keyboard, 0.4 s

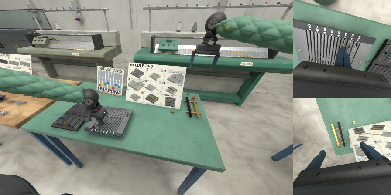R 330 221 601, 0 100 0, -98 0 20, 110. L -294 521 426, 0 100 4, -98 -1 21, 1. Base. Head 12 37. Camera 589, 0 60 80, 100 0 0

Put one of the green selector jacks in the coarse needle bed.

R> a1 r1 s1 L> a1 s1 x1
